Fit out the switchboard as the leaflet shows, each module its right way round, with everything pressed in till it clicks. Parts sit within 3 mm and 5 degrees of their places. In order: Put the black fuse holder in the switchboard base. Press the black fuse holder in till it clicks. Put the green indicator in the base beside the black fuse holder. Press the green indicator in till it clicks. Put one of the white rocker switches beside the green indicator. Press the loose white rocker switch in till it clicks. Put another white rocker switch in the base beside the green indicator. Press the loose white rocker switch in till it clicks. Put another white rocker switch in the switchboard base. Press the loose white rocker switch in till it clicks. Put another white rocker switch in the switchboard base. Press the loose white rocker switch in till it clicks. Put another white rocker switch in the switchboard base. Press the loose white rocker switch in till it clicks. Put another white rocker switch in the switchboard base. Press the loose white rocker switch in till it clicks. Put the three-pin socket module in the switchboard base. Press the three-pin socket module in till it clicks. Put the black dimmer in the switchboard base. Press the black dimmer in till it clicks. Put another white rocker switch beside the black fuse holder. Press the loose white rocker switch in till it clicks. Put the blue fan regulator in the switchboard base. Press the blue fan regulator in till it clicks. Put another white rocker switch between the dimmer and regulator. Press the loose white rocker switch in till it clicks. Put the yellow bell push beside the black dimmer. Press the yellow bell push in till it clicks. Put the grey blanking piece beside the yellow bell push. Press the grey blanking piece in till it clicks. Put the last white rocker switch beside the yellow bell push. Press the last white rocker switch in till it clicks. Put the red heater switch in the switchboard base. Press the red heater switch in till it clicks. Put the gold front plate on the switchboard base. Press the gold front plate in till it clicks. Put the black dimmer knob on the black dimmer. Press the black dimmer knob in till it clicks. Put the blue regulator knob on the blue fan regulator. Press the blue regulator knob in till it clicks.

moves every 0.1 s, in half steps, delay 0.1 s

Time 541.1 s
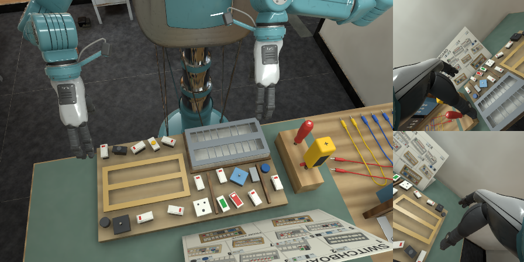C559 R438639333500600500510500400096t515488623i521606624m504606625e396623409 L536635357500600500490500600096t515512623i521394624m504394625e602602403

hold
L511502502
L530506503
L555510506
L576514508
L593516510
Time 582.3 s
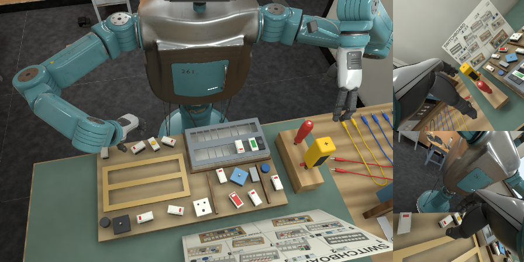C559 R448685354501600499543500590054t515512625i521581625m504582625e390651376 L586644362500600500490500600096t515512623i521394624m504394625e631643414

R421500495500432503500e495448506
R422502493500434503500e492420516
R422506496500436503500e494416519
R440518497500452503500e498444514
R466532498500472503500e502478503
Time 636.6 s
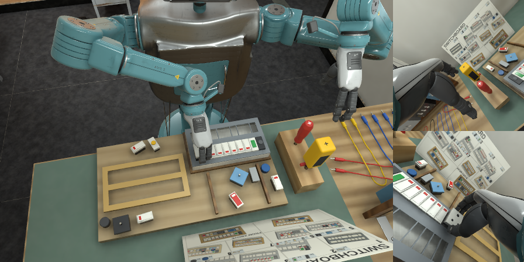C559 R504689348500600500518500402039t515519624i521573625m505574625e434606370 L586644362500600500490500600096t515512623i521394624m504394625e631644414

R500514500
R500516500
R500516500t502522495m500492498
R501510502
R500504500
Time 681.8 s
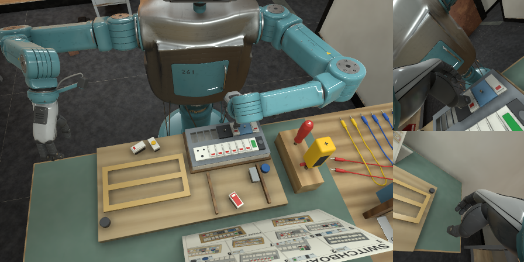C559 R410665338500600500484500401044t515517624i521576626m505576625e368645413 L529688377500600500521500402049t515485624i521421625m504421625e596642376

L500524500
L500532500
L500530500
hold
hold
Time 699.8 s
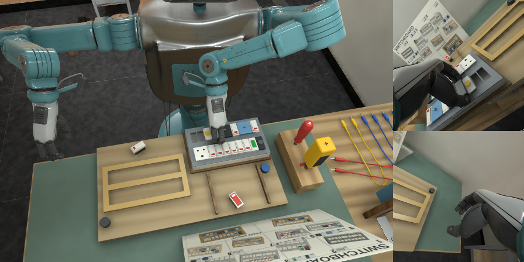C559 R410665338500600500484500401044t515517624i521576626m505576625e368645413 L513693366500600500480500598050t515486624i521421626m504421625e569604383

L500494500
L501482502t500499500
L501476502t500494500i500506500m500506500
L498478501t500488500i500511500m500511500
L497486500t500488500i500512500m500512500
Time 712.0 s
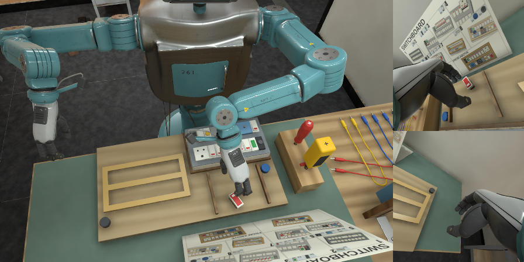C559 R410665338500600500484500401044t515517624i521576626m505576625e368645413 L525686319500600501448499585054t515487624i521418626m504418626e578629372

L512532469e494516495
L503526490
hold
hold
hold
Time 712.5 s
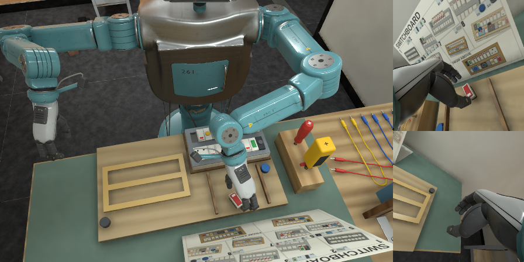C559 R410665339500600500484500401044t515517624i521576626m505576625e368644413 L528691313500600500445500584054t515487624i521418626m504418626e577632371

hold
L500516500
L499534498
L499542498
L500536500t500497500i500503500m500503500
L498524501t500495500i500508500m500505500
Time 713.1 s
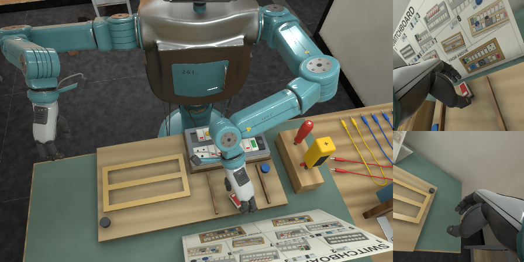C559 R410665338500600500484500401044t515517624i521576626m505576625e368644413 L528697312500600500445500583054t515487624i521418626m504418626e577635370

L500512500i500505500m500505500
L500504500t500496500i500506500m500506500
Lt500496500i500504500m500506500
Lt500496500
Lt501492499i500506499m500502499
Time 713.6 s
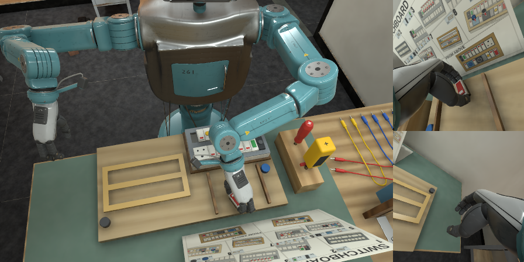C559 R410665338500600500484500401044t515517624i521576626m505576625e368644413 L528700312500600500445500584043t515483625i521425626m504425626e577637370

Lt502474494i500516496m500507497
L500488500t503463488i499524493m501511496
L500464500t503467490i499522494
L497436502500506500500m500512497e503464508
L495410506500514500500t502472492i500520494m500511497e511450514
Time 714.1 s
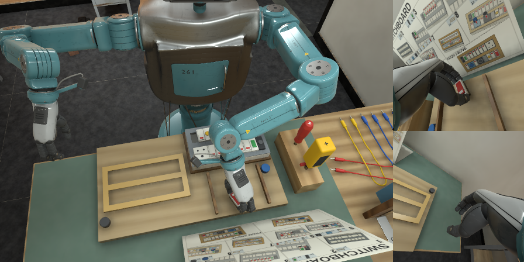C559 R410665338500600500484500401044t515517624i521576626m505576625e368644413 L528697313500600500445500583039t515481624i521427626m504426625e577636370

L490416517500532500500t502476494i500517496m500509498e528450521
L484448529500556500500t501481496i500514497m500507498
L479482536503574500500t501484497i499511498m500506499
L476496538503580500500t501487498i499509498m500505499
L477500540500580500500t501489498i500508498m500504499
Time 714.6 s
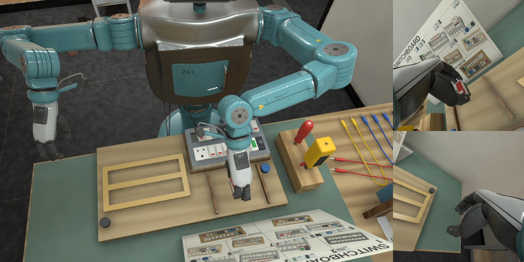C559 R410665338500600500484500401044t515517624i521576626m505576625e368645413 L525681318500600500479500598040t515482624i521427626m504426625e586627375

L477500540500578500500e550512520
L477500540501578502500t501485497i500510498m500505499e540512517
L474500539501580502500t501480496i499513498m501506499
L476502538501580502500t502475495i499515497m501508498
L476500538501580502500t502475494i499516496
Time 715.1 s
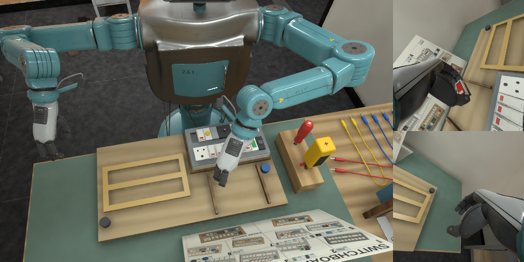C559 R410665339500600500484500401044t515517624i521576626m505576625e368645413 L519681328501600500549500587040t515482624i521427625m504427625e598631379

L477500540503580500500t502477495
L477502540502580499500t501480496i500514497m500507498
L476502538500580500500t501481496i500513497
L476502538501580502500t501482496i500512497m500506498e477528482
L476500538503578500500t501483497i499511498
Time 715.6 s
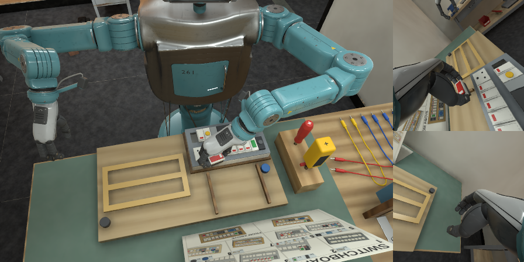C559 R410665338500600500484500401044t515517624i521576626m505576625e368645413 L513681339500600500594500533040t515482624i522428626m504427626e599640378

L477500540500578500500t501484497i499510498m500505499
L477502540500580500500t502483497
L476502538500580500500i499511498
L476500538500580500500e438508477
L474500539500580500500e432502479
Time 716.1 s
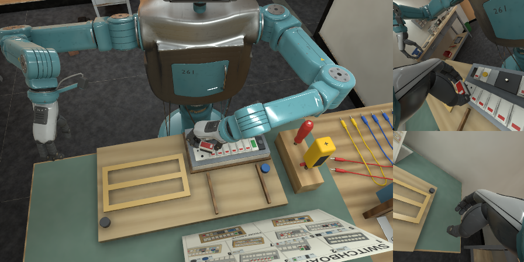C559 R410665338500600500484500401044t515517624i521576626m505576625e368644413 L507681349500600500593500463040t515482624i521427626m504427626e588646372

L476500538499580498500e426500481
L476500538499578498500e422502483
L478502537500576500500t501484497i500510498e426500488
L479506536500570500500e428500491
L483516528500554500500t501485497e446504495
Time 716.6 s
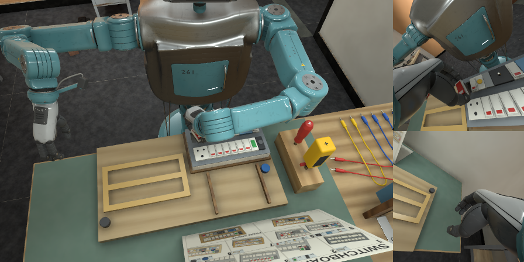C559 R410665338500600500484500401044t515517624i521576626m505576625e368644413 L500681359500600500546500411040t515482624i521427626m504427626e569647368

L490528517500532500500t501484497
L498530507500514497500i500511498
L500518503t501483496m500506498
L498504501500502500500
hold
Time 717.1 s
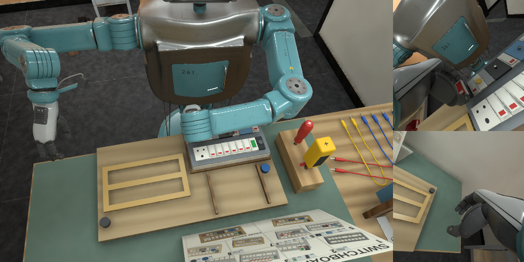C559 R410665338500600500484500401044t515517624i521576626m505576625e368645413 L498687363501600500520500402040t515482624i521427626m504427626e561649367

Lt501482496i499512497
L500502500t501479496i499514497m500507498
L500506500500498500500
L502512499t501478495
L502514499
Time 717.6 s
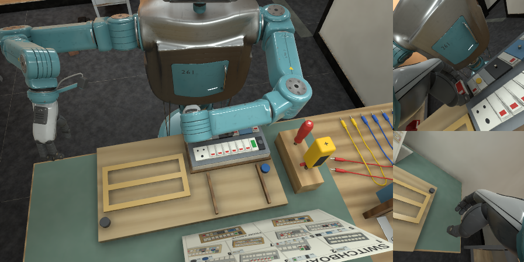C559 R410665338500600500484500401044t515517624i521576626m505576625e368645413 L498687363500600500520500402040t515482624i521427626m504427625e561649367

L500514500t501479496
L500514500
L500514500t502480496i500513497
L500516500
L500516500t501482496i500512497m500506498
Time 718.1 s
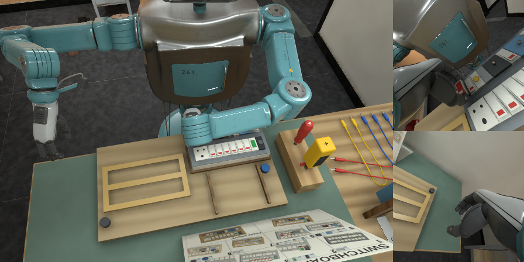C559 R410665338500600500484500401044t515517624i521576626m505576625e368645413 L498691363500600500520500402040t515482624i521427626m504427625e562652367

hold
hold
L500504500t501479495i499513497
Lt501476495i499515497m500507498
Lt502475494i499516496m500508498
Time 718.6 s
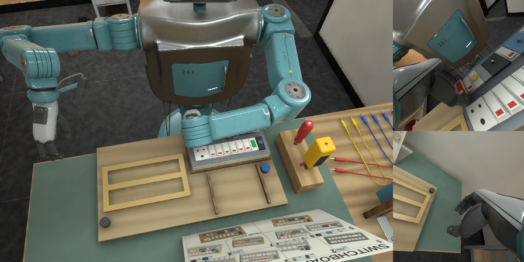C559 R410665339500600500484500401044t515517624i521576626m505576625e368645413 L498693363500600500520500402040t515482624i521428625m504427625e562653367

Lt501487498i500508498m500504499
Lt500501500i501500500m501500500
Lt500501500i500499500m500499500
Lt500502500i500498500m500498500
Lt500502500i500498500m500498500
Lt500502500i500497500m500497500
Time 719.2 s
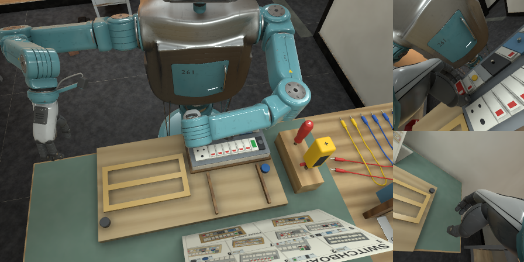C559 R410665338500600500484500401044t515517624i521576626m505576625e368645413 L498693363500600500520500402044t515484624i521425625m504425625e562653367

Lt500503500i500497500m500497500
Lt500501500i500497500m500497500
hold
Lt500499500
L499488498i500499500
L499468498
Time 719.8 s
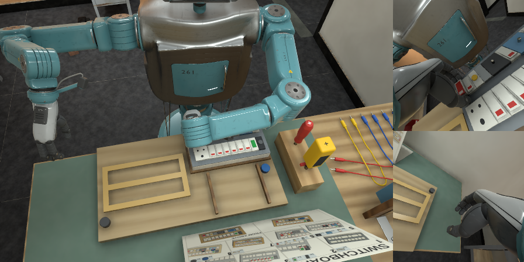C559 R410665338500600500484500401044t515517624i521576626m505576625e368645413 L498693363500600500520500402050t515486624i521422625m504421625e562653367

L498462504
L496474511
L493490520e503490500
L490498533
L491504534
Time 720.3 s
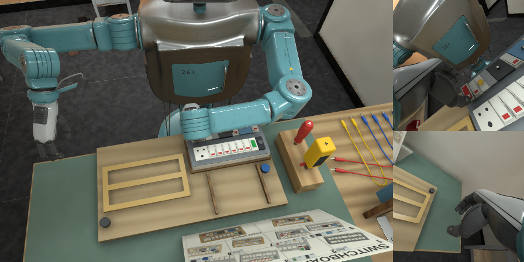C559 R410665338500600500484500401044t515517624i521576626m505576625e368645413 L497687365500600500520500402049t515486624i521421625m504421625e562650367

L492510523
L497514510
L500514503
L500518500
L500530500
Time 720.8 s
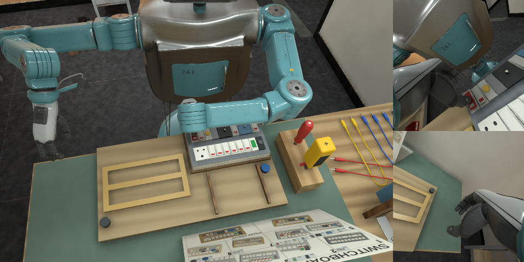C559 R410665338500600500484500401044t515517624i521576626m505576625e368645413 L496689370500600500520500402050t515486624i521421625m504421625e562651367

L500532500500500500500
L502524499
Lt499499501
hold
hold
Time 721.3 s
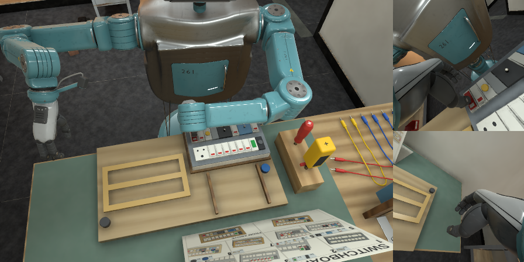C559 R410665339500600500484500401044t515517624i521576626m505576625e368644413 L496691371500600498520498402050t516486624i521421625m504421625e563652367

R504506499500504500500 L502500499
R509512498500508500500 L500474497506498501500t499497500i500503500m500503500e500484500
R512514499500510500500 L500434493506492501500t500496500m500502500e501464502
R513512500500510500500 L500410487503482500500t501486498i499510499m500505499e501450502
R513512500500510500500 L498432471501460502500t500499500i500501500m500501500e517462502
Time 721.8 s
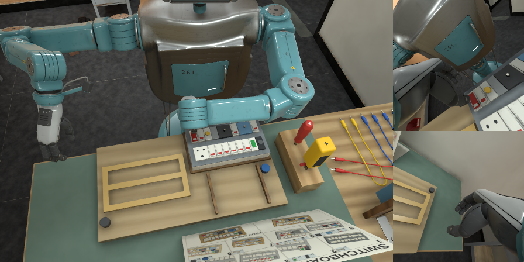C559 R412668338500600500478500402044t515517624i521576626m505576625e368644412 L496682370500600499524499403044t515483624i521424625m504423625e563648367

R513516498500510500500 L498466451501438502500t500502500e535480504
R516520498500514500500 L498490444500426500500e546492505
R520524500500518500500 L498502444500424500500e546496505
R523526500500518500500 L498506444500424500500e549496508
R523528500501518502500 L498506444500424500500e544494509
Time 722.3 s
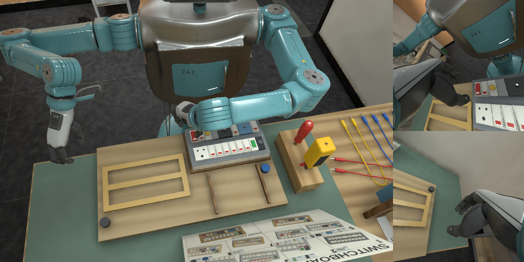C559 R416673338500600500466500406044t515517624i521576626m505576625e370644408 L495676357501600500574500432043t515482624i521424625m504424625e571643368

R524526499500520500500 L498504444498424501500e539492508
R522526499500520500500 L498504444498424501500e538484511
R522528499500518500500 L498506444498424501500
R520528500500516500500 L498506444498424501500
R518528501500514500500 L498506444498424501500
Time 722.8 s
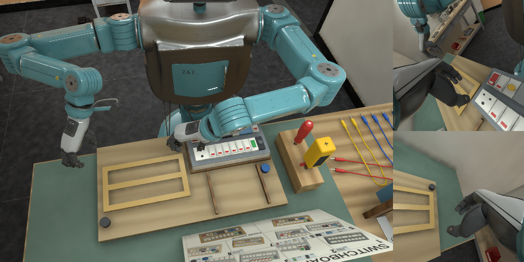C559 R422680338500600500451500413044t515517624i521576626m505576625e373643400 L494677342500600500600500495043t515482624i521424625m504424625e580639370

R517526500500514500500 L496506445500424500500e502458509
R519526498500516500500 L496506445500422500500e492452509
R517526500500516500500 L496504445497422500500
R512522499500510500500 L498506444497424500500
R506518501 L496512445497426500500
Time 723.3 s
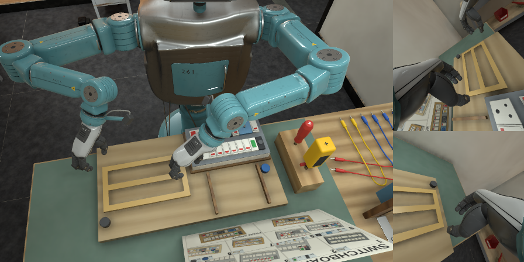C559 R427686338500600500439500420044t515517624i521576626m505576625e377643393 L494678328500600500580500560043t515482624i521424625m504424625e580630372

R502514499500502500500 L495532454499438498500
R501514502 L498554467499452498500e461504492
R503516500 L501560482500472500500e477512492
R503514500 L501550492
R503508500500502500500 L500528500
